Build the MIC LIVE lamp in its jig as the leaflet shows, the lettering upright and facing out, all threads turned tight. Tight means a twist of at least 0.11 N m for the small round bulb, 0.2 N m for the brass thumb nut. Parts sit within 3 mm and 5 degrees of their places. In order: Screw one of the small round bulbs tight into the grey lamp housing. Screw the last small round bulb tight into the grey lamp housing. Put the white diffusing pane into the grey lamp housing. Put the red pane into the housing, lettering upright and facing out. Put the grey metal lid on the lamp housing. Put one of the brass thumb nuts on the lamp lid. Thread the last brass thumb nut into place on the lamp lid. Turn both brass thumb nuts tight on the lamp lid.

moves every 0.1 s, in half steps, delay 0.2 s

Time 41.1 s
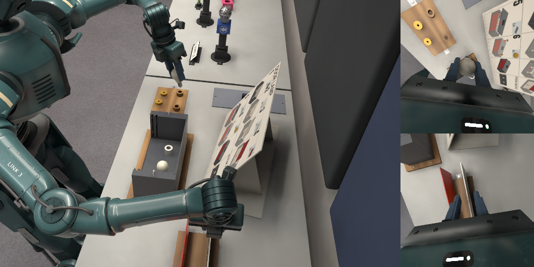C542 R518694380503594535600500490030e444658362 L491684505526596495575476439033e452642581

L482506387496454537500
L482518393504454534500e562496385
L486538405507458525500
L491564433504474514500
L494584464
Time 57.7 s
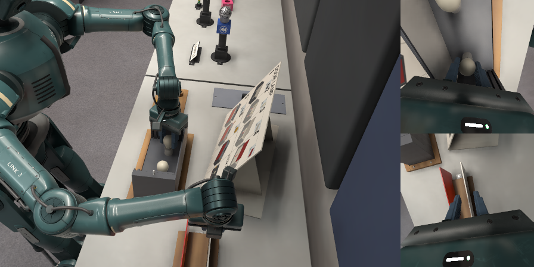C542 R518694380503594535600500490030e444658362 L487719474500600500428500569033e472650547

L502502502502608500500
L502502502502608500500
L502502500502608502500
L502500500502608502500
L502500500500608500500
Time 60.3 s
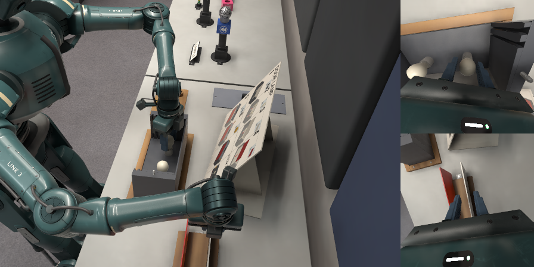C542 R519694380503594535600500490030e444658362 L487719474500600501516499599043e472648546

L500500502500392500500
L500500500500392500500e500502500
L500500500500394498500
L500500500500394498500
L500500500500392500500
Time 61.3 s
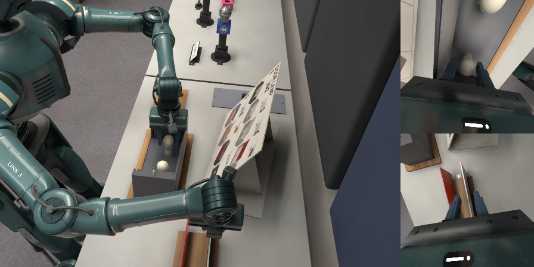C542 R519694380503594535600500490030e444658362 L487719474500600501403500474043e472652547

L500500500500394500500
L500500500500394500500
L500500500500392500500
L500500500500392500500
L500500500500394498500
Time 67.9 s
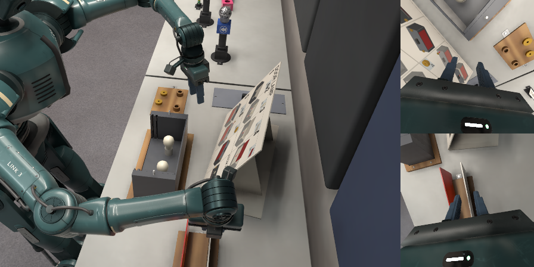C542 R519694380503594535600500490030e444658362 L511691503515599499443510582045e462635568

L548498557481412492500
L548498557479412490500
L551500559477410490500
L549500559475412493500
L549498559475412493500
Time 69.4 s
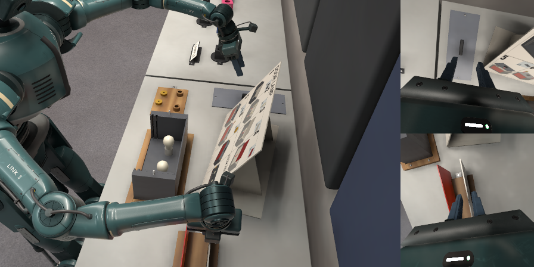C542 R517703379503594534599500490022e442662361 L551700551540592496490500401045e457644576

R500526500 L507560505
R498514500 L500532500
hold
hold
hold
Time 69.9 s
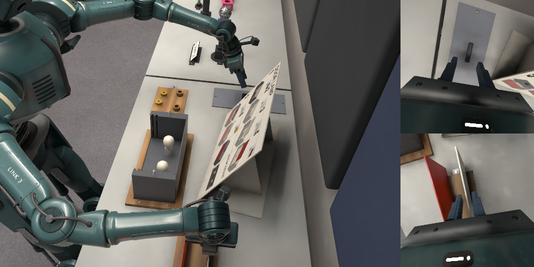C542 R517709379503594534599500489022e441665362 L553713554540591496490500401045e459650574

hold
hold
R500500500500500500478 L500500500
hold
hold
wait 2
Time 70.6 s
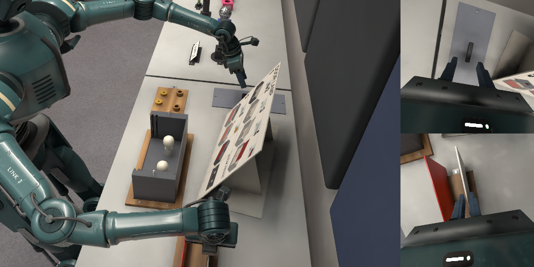C542 R517709379503594534599500489003e441665362 L553713554540591496490500401045e459650574

hold
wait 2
R500466500
R500428498
R500398498
R498386502
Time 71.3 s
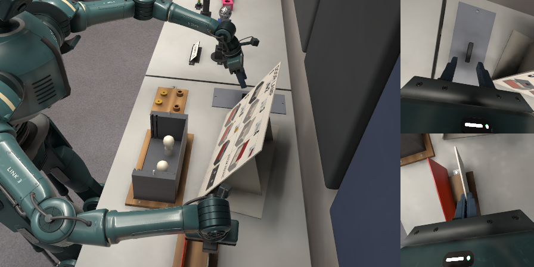C542 R517702379503594534599500489002e442662361 L553713554540591496490500401045e459650574

R486384516
R468398536e490462483
R444434558e472480469
R424472577e458506462
R413494588e458518466
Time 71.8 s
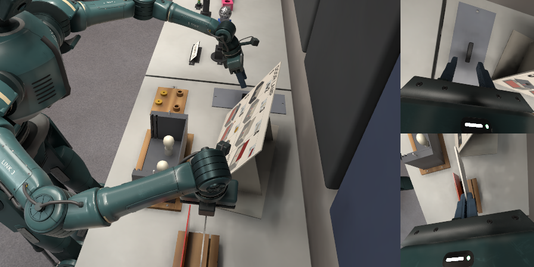C542 R508675388504594534599500489002e440652357 L553713554540591496490500401045e459649574

R413500590
R413502590
R413504590
R415504592
R420504595502500502500
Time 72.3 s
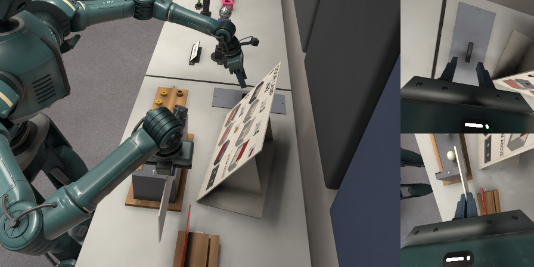C542 R485675412504594533599500489002e432656351 L553713554540591496490500401045e459650574

R433504604
R448504612
R471500618
R487500622
R501500621
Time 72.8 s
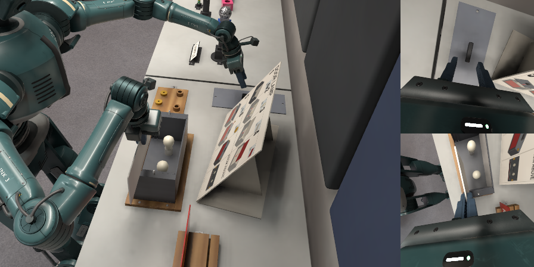C542 R472676441503594534599500489002e441658359 L553713554540591496490500401045e459650574

R508504614
R508512590
R507518562
R503514530
R501504510
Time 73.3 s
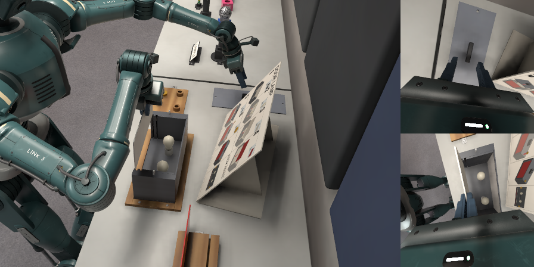C542 R473678464503594534599501489002e455658380 L553713554540591496490500401045e459650574

hold
hold
R511506505
R517512510500500498500
R511516509
R504514504
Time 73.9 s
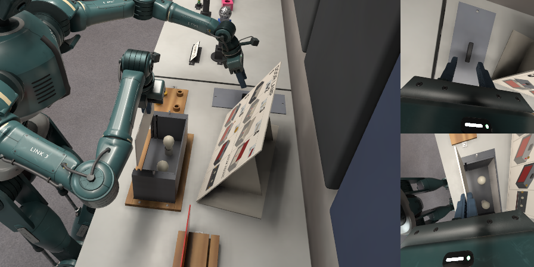C542 R475680467504594534599500489002e456659382 L553713554540591496490500401045e459650574

R500514500
R500516498
R500514498
R500512500
hold
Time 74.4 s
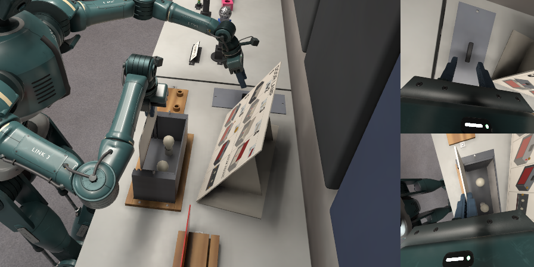C542 R475684467504594534599500489002e455661382 L553713554540591496490500401045e459650574

R500502500
hold
hold
R500524500
R500548500
R498566500
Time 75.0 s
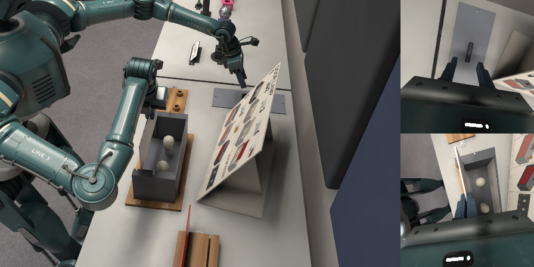C542 R475686467504594534599500489002e455662381 L553713554540591496490500401045e459650574

R498572500
R500562500
R500546500
R500532500
R500522500
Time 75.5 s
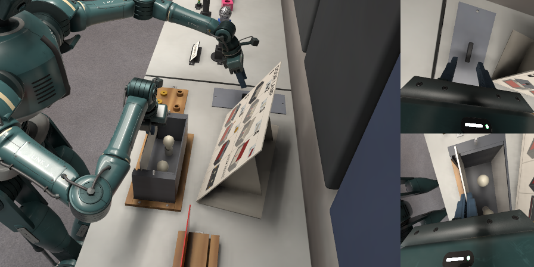C542 R475703467504594534599500489002e451670379 L553713554540591496490500401045e459650574

R500518500
R500516500
R500510500
hold
R500500500502500500500
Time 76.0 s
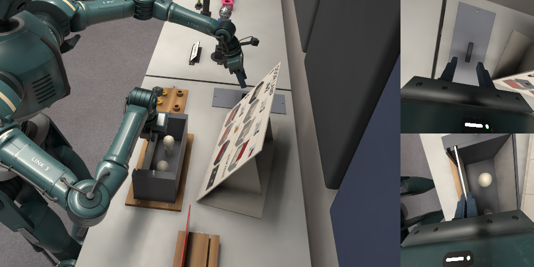C542 R475709467504594534599500489002e450673379 L553713554540591496490500401045e459650574

hold
hold
R500500502502500500513
hold
hold
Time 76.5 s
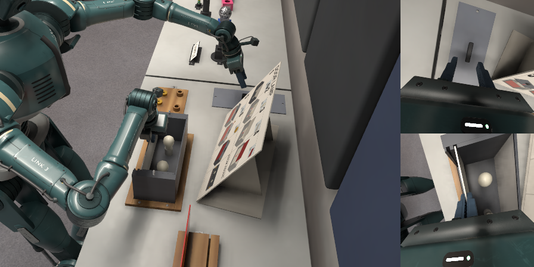C542 R475709467504594534599500489003e450673379 L553713554540591496490500401045e459650574

hold
hold
hold
hold
R500466498
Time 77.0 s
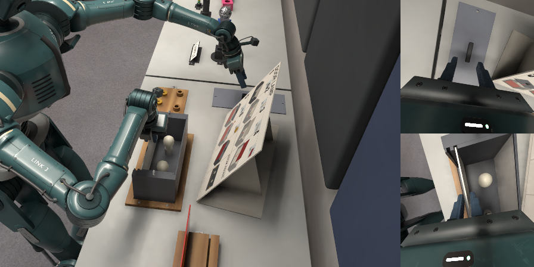C542 R475709467504594535599500489015e450673379 L553713554540591496490500401045e459650574

R503434492498500500507
R514428460
R524442425
R531466398
R534488388
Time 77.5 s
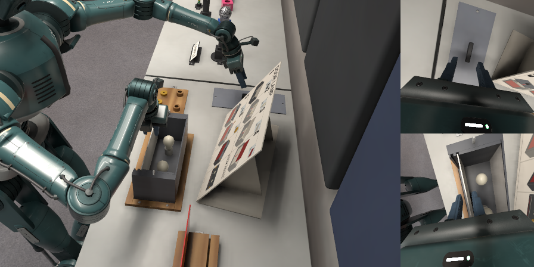C542 R477696461504594534599499489022e450666374 L553713554540591496490500401045e459650574

R536498383
R538500385
R538502383
R536502385
R538502383
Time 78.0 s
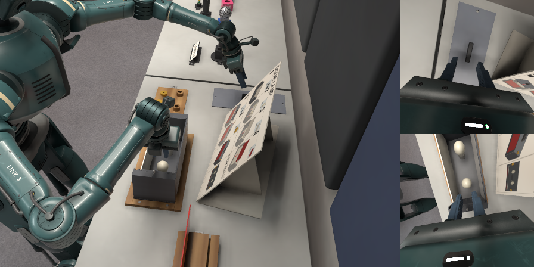C542 R488693427504594535599500489022e436663356 L553713554540591496490500401045e459650574

R538502383
R536506383
R536510385
R536518387498500502500
R533528398
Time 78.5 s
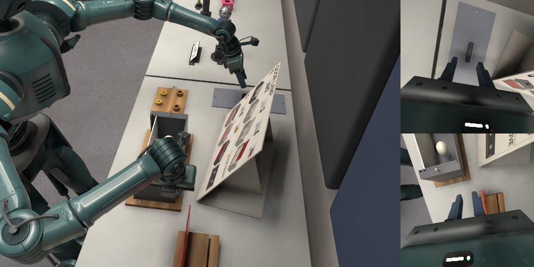C542 R497694396504594535599500489022e428660349 L553713554540591496490500401045e459650574

R522544429
R510554463
R505546487
R502532498
R502518502
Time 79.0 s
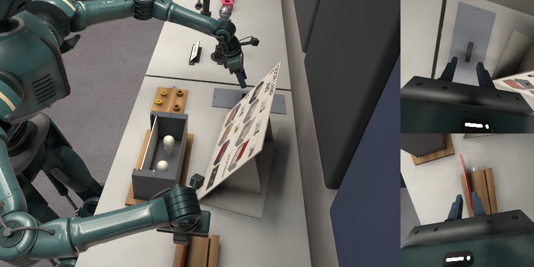C542 R502705379503594535599501489022e427662349 L553713554540591496490500401045e459650574

hold
hold
R498500500
R498500500500500500478
hold
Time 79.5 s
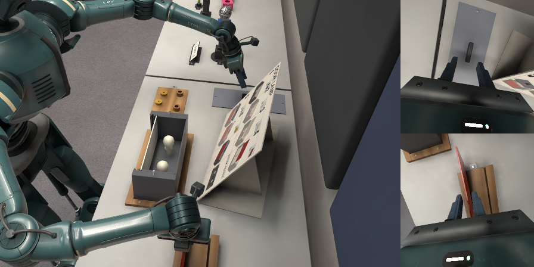C542 R502707379503594534599501489022e427663349 L553713554540591496490500401045e459650574

hold
hold
hold
hold
hold
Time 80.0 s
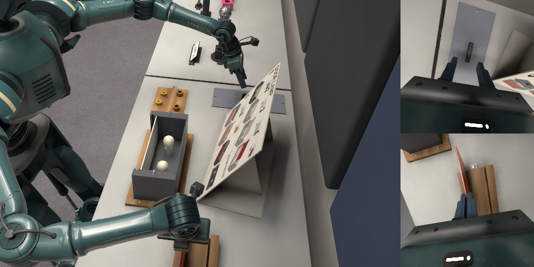C542 R502707379503594534599500489002e427663349 L553713554540591496490500401045e459650574

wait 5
R498468498
R498434498
R500404500
R500390502
R493388513
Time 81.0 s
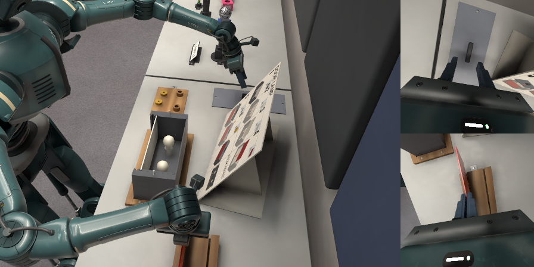C542 R502695379503594534599501489002e428658349 L553713554540591496490500401045e459650574

R481398526
R462428554
R444464579
R436488592500500500500
R434500594
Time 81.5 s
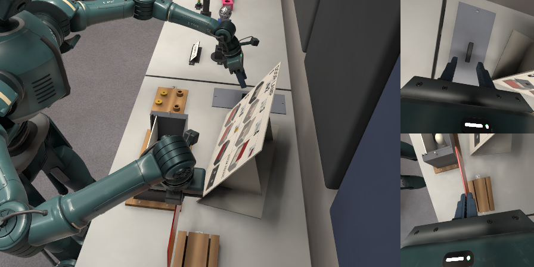C542 R494673390503594534599500489002e429652348 L553713554540591496490500401045e459650574

R432504596502500500500
R432506596
R436506597
R443504603
R456504609e550498537
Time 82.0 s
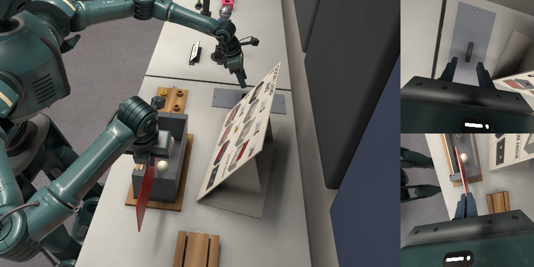C542 R477674416504594534599500489002e428654348 L553713554540591496490500401045e459650574

R468502612
R484500614
R496500615
R506502612
R508504606
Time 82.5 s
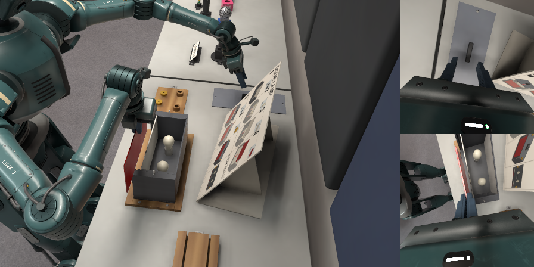C542 R470674446504594534599500489002e446654363 L553713554540591496490500401045e459650574

R507512582
R506518554
R503514526
R501504508
hold
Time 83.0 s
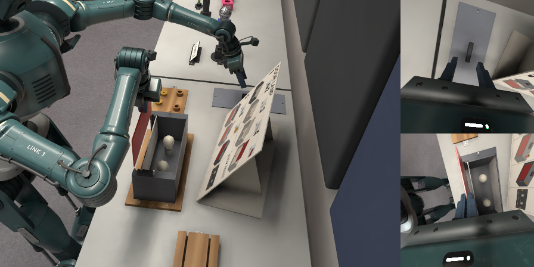C542 R471678465504594534599500489002e455654379 L553713554540591496490500401045e459650574

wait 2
R502504502
R504510504
R504512504
R502514500
R500514500
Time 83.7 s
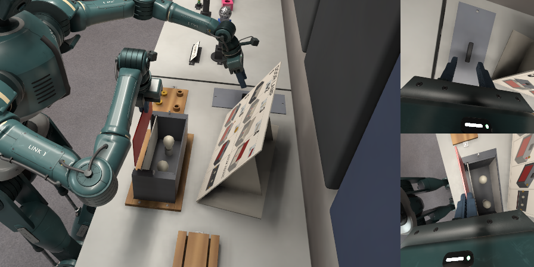C542 R472679466504594534599500489002e456655379 L553713554540591496490500401045e459650574

R498514500
R498514500
R500514500
hold
hold
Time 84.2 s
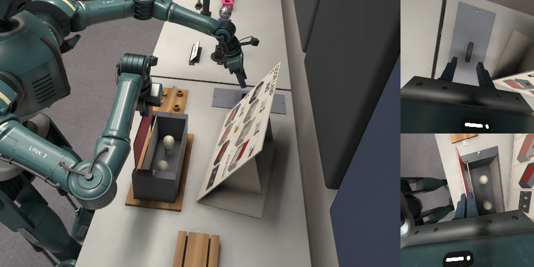C542 R472683466504594534599500489002e455657379 L553713554540591496490500401045e459650574

hold
R500524500
R500548500
R500566500
R500572498
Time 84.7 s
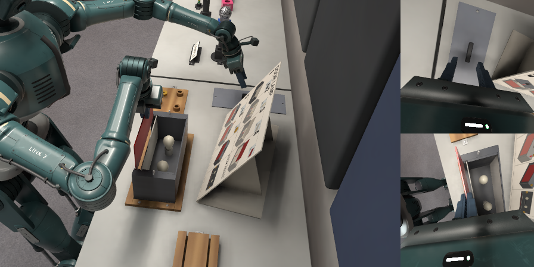C542 R472687466504594534599500489002e454660378 L553713554540591496490500401045e459650574

R498564498
R498546500
R500530500
R500522500
R500518500
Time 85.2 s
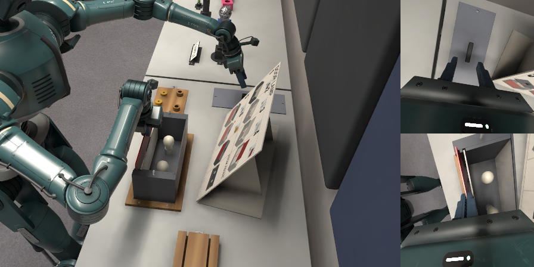C542 R472703466504594534599500489002e451667377 L553713554540591496490500401045e459650574

R500516500
R500510500
hold
hold
R498500500500500500510
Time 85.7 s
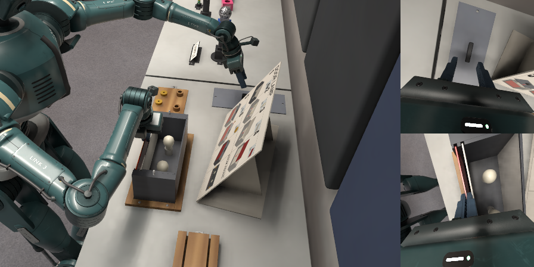C542 R472707466504594534599500489002e450669377 L553713554540591496490500401045e459650574

R498500500500500500506
hold
hold
hold
hold
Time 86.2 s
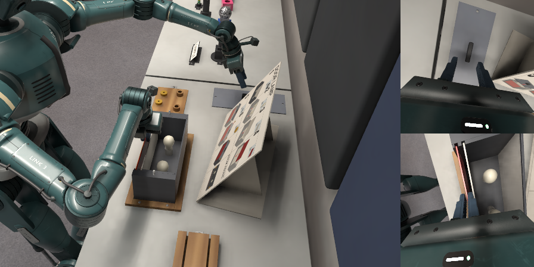C542 R472707466504594534599500489006e450669377 L553713554540591496490500401045e459650574

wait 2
R500468500 L511522495
R501436492 L523546491502500500485
R506428459 L527558491
R510440424502500500500 L527554493
R513460398 L521544494
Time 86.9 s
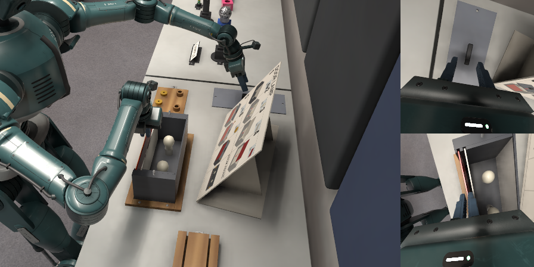C542 R472698464504594534599500489006e451664374 L556719552540592497490501401040e462654568

R514484388504500500500 L514532496
R515494384504500500500 L510524501
R516498386504500500500 L508516499
R516498388 L504508500
R513500396502500502500
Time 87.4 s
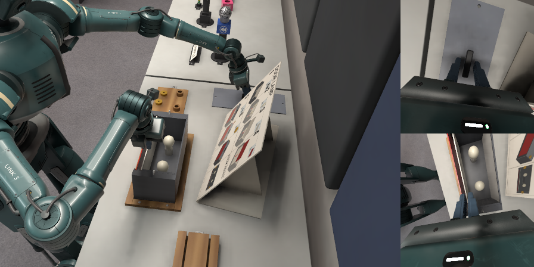C542 R475690436505593537599499489006e433660353 L561729552540592497490501401030e466659559

R511498414504500502500
R509500439
R506500465
hold
hold
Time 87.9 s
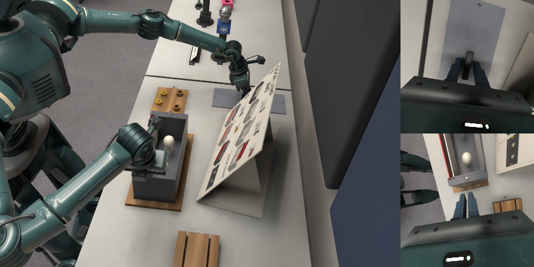C542 R478690413504592540599500489006e421658344 L561730551540591497490501401030e466660559

hold
hold
L500500500500500500470
hold
hold
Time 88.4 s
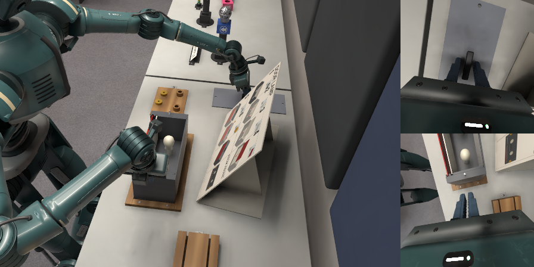C542 R478690412504592540599500489006e421658344 L561730552540591497490501401025e466660559

hold
hold
hold
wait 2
L495468507
L485436514
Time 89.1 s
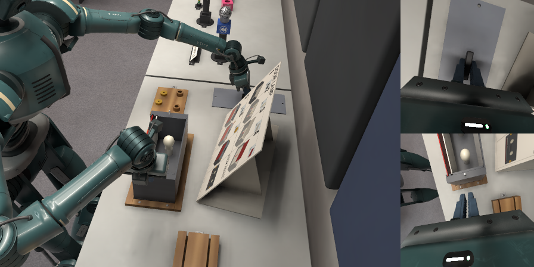C542 R478690413504592540599500489006e421658344 L561730551540591496490501401014e466660559

L465408526
L439404531
L421408531
L408420520
L398432509
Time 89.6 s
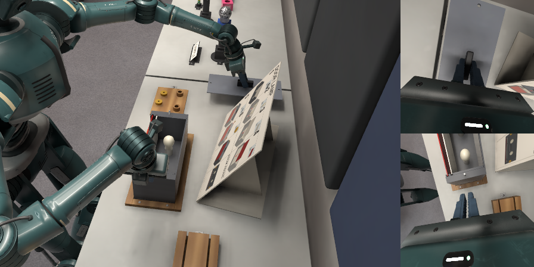C542 R479690413504592540599500489006e421658344 L551711557541591497490502401014e455648579

L391442498
L388448488
L389452480498504502500
L399462463500518504500
L412472447505534508500
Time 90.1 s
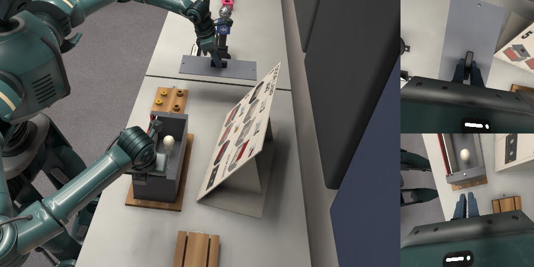C542 R478690413504592540599500489006e421658344 L523695557541591497490501401014e432643596

L424482432507554511500
L437486420505570513500e506488495
L444492414503578512500
L448494409501580508500
L450496409499578506500
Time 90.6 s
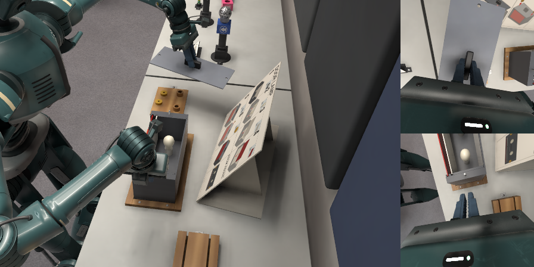C542 R478690413504592540599500489006e421658344 L500690539526595484441502419014e429641597

L452496411494578503500
L452498411492578501500
L454496410490576499500
L460494408486574498500e545500471
L468496405483566496500e550496462
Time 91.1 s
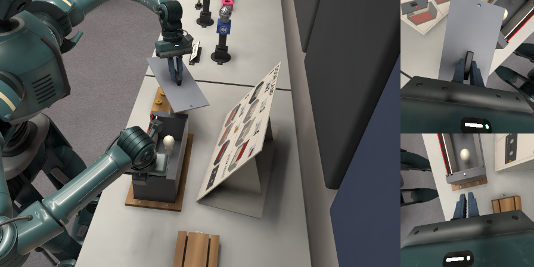C542 R478690413504592540599500489006e421658344 L489689516507595468404498473014e439641592

L477496396489540495500
L486498387498514498500
L495498382
L501500379
L504502385
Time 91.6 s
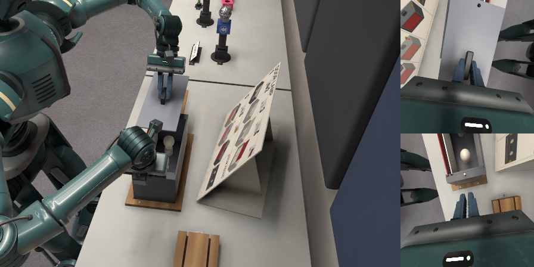C542 R478690413504592540599500489006e421658344 L482689488495592461401500513014e457640576

L504506393e552494408
Re498496498 L506518423e533500434
L505526453e518508462
L502520482
L502508496
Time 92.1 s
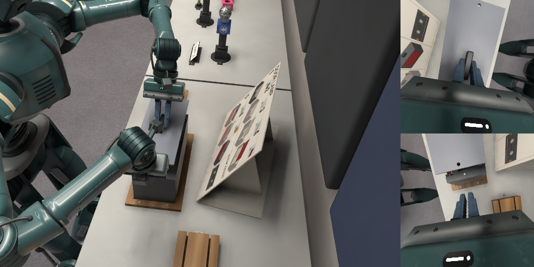C542 R479690412504592540599500489006e421658344 L483693460495592460401500513014e469641556

hold
hold
hold
L500498502500498500500
L500502500500496500500
L500506500
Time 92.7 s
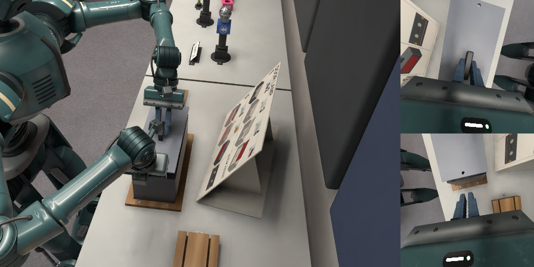C542 R478690413504592540599500489006e421658344 L483695460495592460401500512014e470641555

L500508500
L500508500
L500510500
L500510500
L500510502
